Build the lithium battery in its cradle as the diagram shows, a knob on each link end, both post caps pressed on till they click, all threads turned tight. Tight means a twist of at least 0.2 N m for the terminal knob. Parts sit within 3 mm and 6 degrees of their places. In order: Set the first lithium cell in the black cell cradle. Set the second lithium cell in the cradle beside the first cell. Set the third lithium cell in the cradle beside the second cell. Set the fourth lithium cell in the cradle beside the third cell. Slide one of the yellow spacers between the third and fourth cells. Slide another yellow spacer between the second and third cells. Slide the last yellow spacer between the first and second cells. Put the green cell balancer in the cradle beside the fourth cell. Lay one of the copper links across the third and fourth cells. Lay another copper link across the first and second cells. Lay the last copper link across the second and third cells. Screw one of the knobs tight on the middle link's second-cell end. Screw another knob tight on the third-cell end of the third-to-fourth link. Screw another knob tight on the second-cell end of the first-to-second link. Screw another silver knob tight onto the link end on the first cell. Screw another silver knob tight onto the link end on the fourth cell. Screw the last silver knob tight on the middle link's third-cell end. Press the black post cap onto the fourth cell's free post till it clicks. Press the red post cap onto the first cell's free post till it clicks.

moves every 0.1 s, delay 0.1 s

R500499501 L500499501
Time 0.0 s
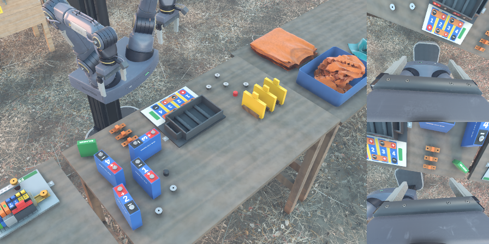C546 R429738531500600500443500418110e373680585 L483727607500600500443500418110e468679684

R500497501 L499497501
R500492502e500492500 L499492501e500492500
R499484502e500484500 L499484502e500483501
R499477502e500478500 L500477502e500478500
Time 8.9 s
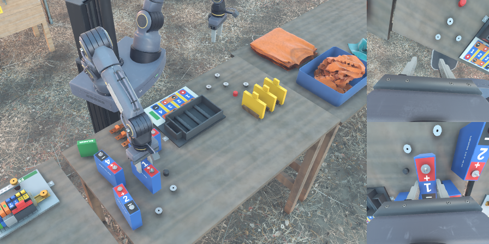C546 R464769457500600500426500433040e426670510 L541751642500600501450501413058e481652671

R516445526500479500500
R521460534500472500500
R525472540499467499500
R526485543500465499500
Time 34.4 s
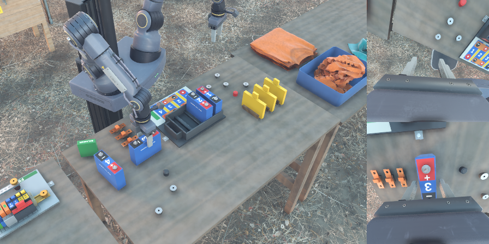C546 R460780495500600500566500425058e414662517 L541751642500600500450501413058e481652671

hold
R499499500500500500460
R499499500500500500460
R499499501500500500460
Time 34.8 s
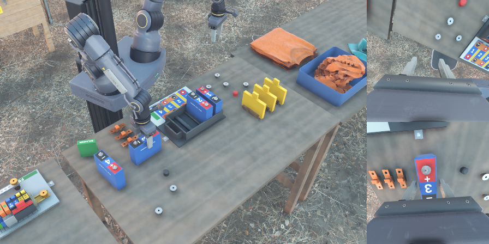C546 R460781495500600500566500425058e415662517 L541751642500600500450500413058e481652671

R500499501500500500460
R500499501500500500460
hold
hold
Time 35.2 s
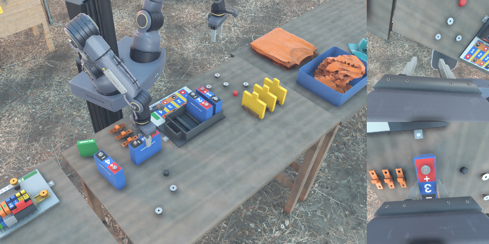C546 R460781495500600500566500425040e415662517 L541751642500600500450501413058e481652671

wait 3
R500488501
R501476502500499500500
R506459506499495499500
R510449512499489499500
R518457519500482500500
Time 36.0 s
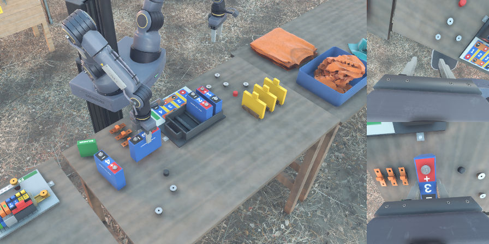C546 R462771497500600500570500428040e409658523 L541751642500600501450501413058e480652672

R525472525500476500500
R528489528500474499500
R529495528500473499500
R527498529500473500500
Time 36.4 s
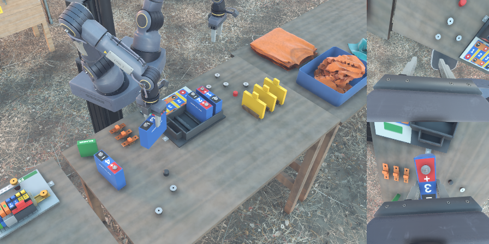C546 R471762506500600500588500452040e410657525 L541751642500600501450501413058e481652671

R528498529500473500500
R527498529500474499500
R527498528500474499500
R527498529500474500500
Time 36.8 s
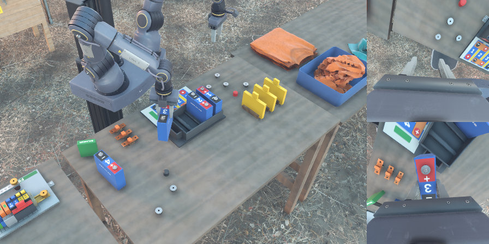C546 R482763517500600500599500489040e418659522 L541751642500600501450501413058e481652671

R528498529500473500500
R527498529500473499500
R527498528500474499500
R526498528500474500500
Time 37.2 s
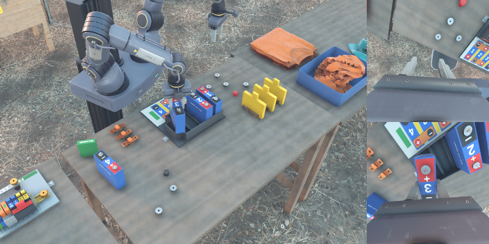C546 R494764529500600500596500528040e428663520 L541751642500600500450501413058e481652672

R525498526500475500500
R520497522500481499500
R514497516500487499500
R506496508500493500500
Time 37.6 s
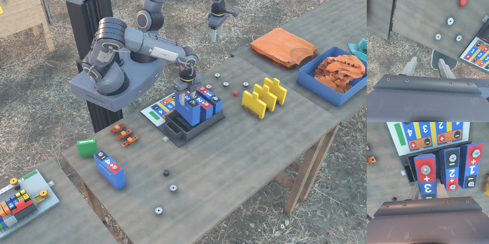C546 R505764540500600500581500559040e439667520 L541751642500600500450500413058e480652672

hold
hold
hold
hold
hold
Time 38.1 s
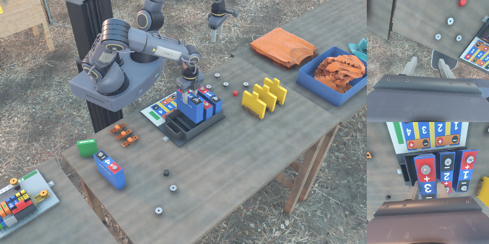C546 R507764542500600500577500564040e441668520 L541751643500600500450500413058e480652672

R499496499
hold
R498496500
hold
hold
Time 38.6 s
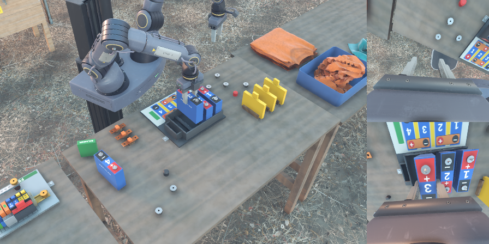C546 R507764541500600500577500564040e441668520 L541751642500600500450500413058e480652672

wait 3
R499502500
R499508500
R499512500
R499514500
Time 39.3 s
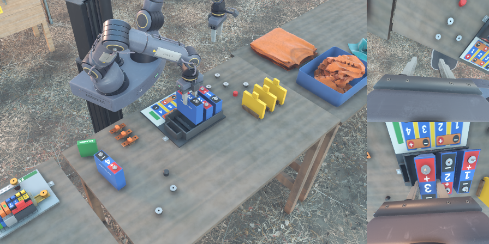C546 R507767541500600500577500564040e442669519 L541751643500600500450500413058e480652672

R498518501
R499521500
R499517501
R499510500
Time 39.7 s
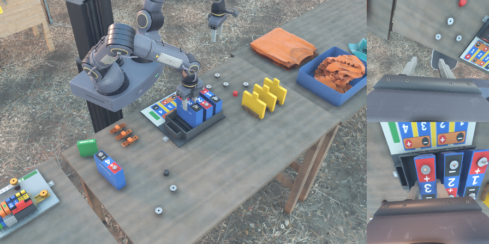C546 R507776541500600500577500564040e446672518 L541751642500600500450500413058e480652672

R498504499500500500500
hold
hold
R498501500500500500510
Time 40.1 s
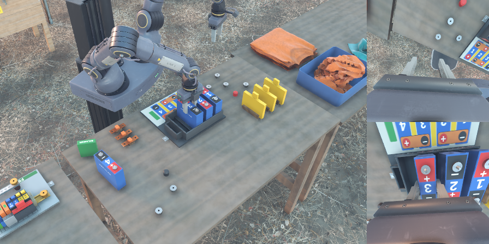C546 R507779542500600500577499564040e448674518 L541751643500600500450500413058e480652672

R498501500500501500507
hold
hold
hold
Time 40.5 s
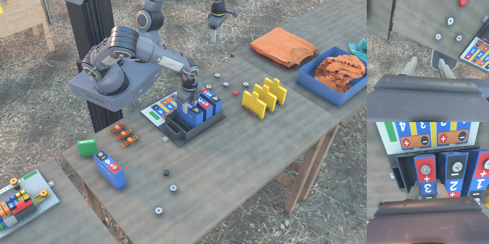C546 R507779542500600500577499564042e448674518 L541751643500600500450500413058e481652671

R498500500500500500500
hold
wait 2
R499488500
R499474500
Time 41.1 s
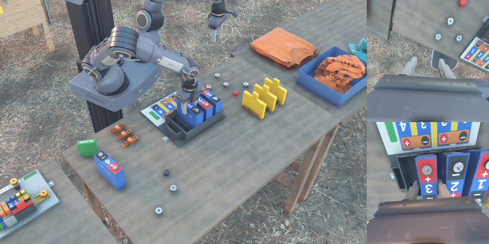C546 R506780541500600500577500564047e448674518 L541751643500600500450500413058e481652671

R497460498500503500500
R492453494500508500500
R483458484500518500500
R473472475500528500503
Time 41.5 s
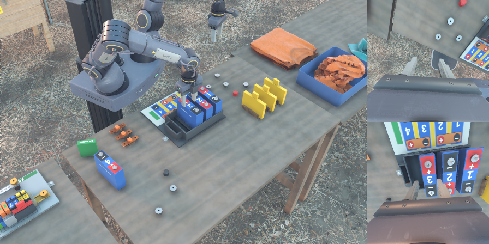C546 R505765540500600500580500560047e440667520 L541751643500600500450500413058e481652671

R468488470500534501500
R467498469500535501500
R466503467500536500500
R466504468500536500500
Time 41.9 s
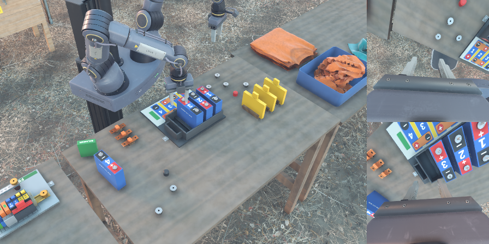C546 R493758529500600500598500519050e425661522 L541751643500600500450500413058e481652671

R466504469500537500500
R466504469500537500500
R466503469500536500503
R467503469500535501500
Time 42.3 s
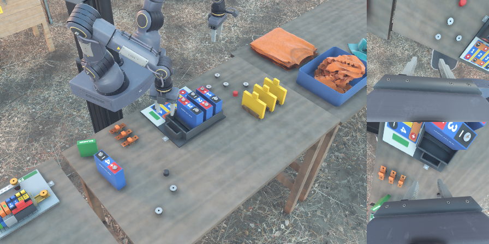C546 R480760515501600500594499466050e415657524 L541751642500600500450500413058e481652671

R467504469500535501500
R466504468500536500504
R466503468500536500500
R467503469500535500500
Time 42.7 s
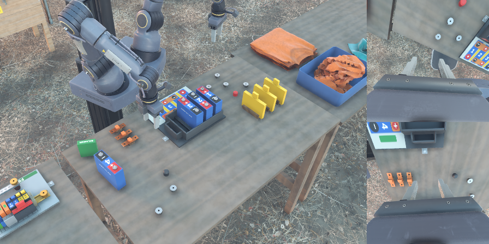C546 R464762500500600500559500419054e407656527 L541751642500600500450500413058e481652671

R467503469500535500500
R467503470500536500500
R466503469500536501503
R467504469500535501500
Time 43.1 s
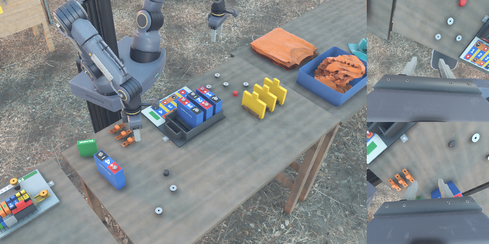C546 R452763489501600501517501401054e404656528 L541751642500600500450500413058e481652671

R467504469500536500500
R467503470499536500500
R467503470499535501500
R469503471500533500500
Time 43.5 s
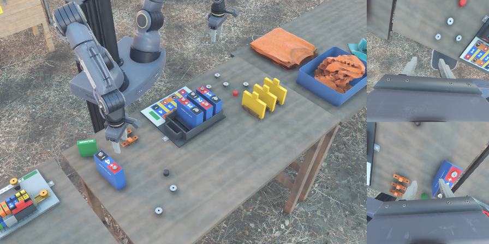C546 R438765476501600500465501406057e404657526 L541751642500600500450500413058e481652671

R474503477500527500500
R482502484500519500500
R491502492500510500500
R497504498
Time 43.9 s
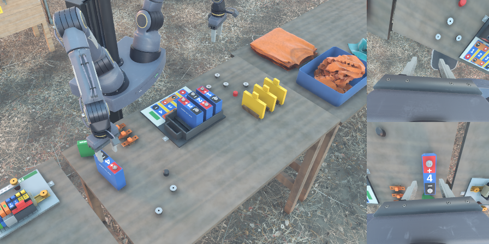C546 R428766465500600501431501428057e405659522 L541751642500600500450501413058e481652671

hold
hold
hold
hold
hold
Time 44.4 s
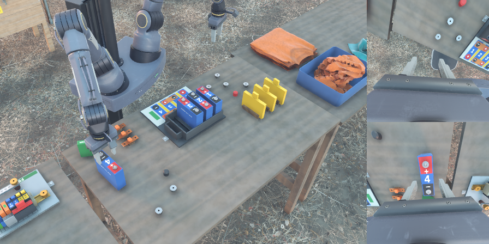C546 R427768465500600501429501429057e405659521 L541751642500600500450501413058e481652671

R500499502
hold
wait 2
R500508502499500500500
R500516503499500501500
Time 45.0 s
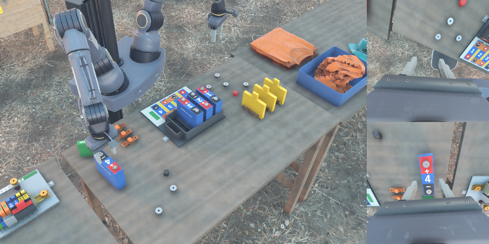C546 R427768465500600501429501429057e405659521 L541751642500600500450501413058e481652671

R500522503e503508488
R499523501
R498522501
R499518501
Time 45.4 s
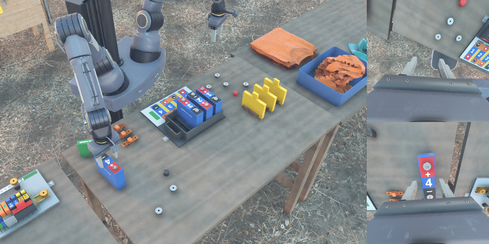C546 R427776466499600500429500429057e406662517 L541751642500600500450501413058e481652671

R500511501
hold
R499499501
R499499501500500500460
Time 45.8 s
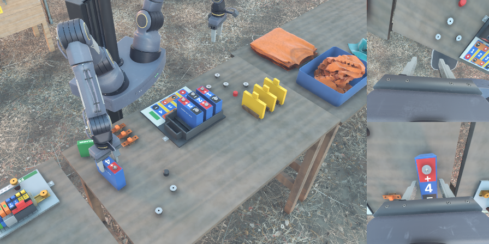C546 R427781466499600500429500429057e408664514 L541751642500600501450501413058e481652671

R499499501500500500460
R499499501500500500460
hold
R500499501500500500460
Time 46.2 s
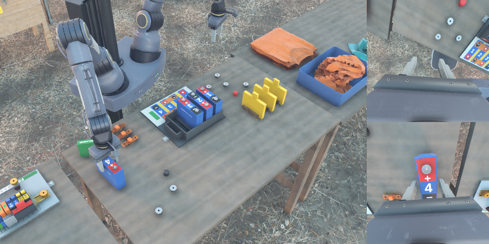C546 R427781466499600500429500429051e408664514 L541751642500600500450501413058e481652671

R500499501500500500460
hold
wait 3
R501488502
R505477505
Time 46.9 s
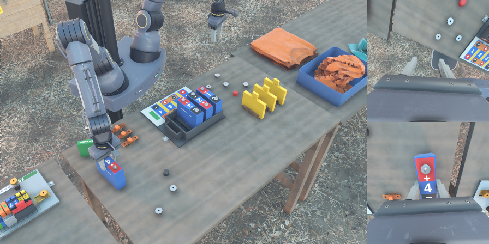C546 R427781466499600500429500429040e408664514 L541751642500600501450501413058e481652671

R517471516
R529471530499501499500
R537478539
R539484539500502499500
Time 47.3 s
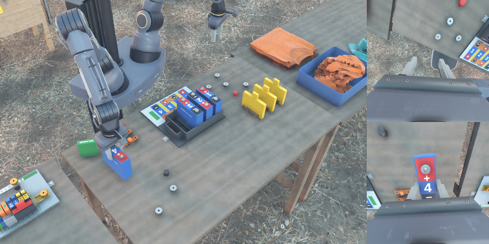C546 R436772474500600500429499430040e406659521 L541751642500600501450501413058e481652671

R540488540
R540487540500501500500
R539487540500501500500
R540488541
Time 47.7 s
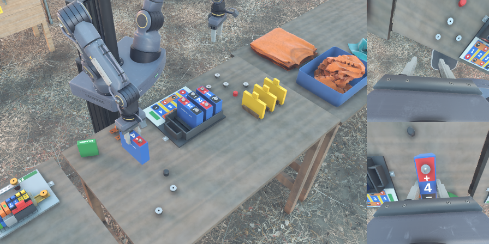C546 R452768490499600500427499432040e408656527 L541751642500600501450501413058e481652671

R539488540500502499500
R539488540
R540487540500502499500
R539488539
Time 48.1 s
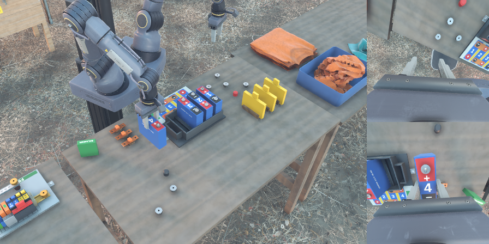C546 R469764507499600500426499433040e412655529 L541751642500600501450501413058e481652671

R539488539500501500500
R540488540500501500500
R538490539500502500500
R536494537
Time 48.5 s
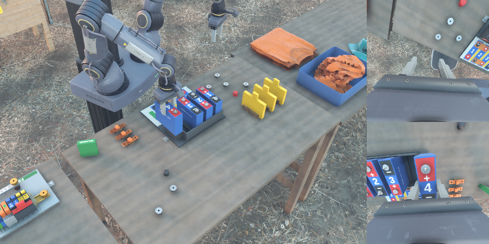C546 R486761523499600499424499435040e422656530 L541751642500600501450501413058e481652671

R524504525500501499500
R512511513
R502509504
hold
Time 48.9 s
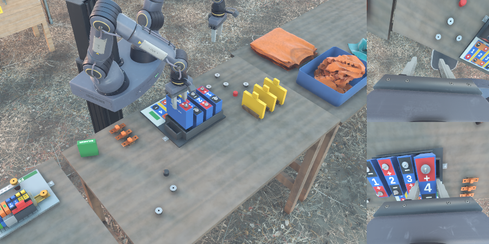C546 R496765533500600499423499436040e433658532 L541751642500600500450500413058e480652672

hold
hold
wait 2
R499496499
hold
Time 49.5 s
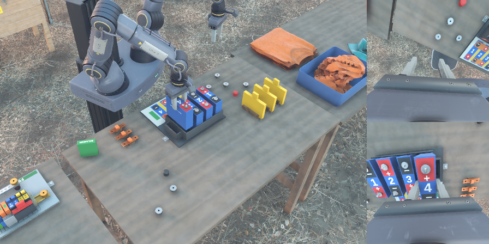C546 R495765532500600500423499436040e433658532 L541751642500600500450500413058e480652672

hold
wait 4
R499502500
R499507501501499500500
R499512501
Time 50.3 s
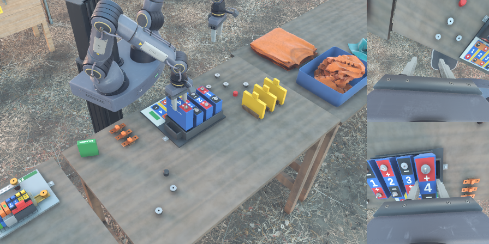C546 R495766532500600500423500436040e434658531 L541751643500600500450500413058e480652672

R500514501
R498518500
R498520500
R498517500
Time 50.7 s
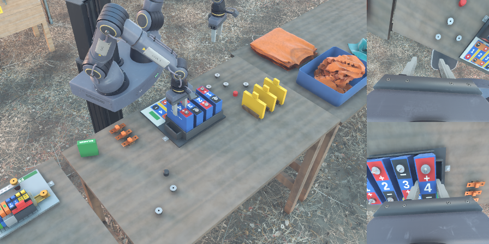C546 R496774532500600500424500435040e438661530 L541751642500600500450500413058e480652672

R498510500
R498503500499500500500
hold
hold
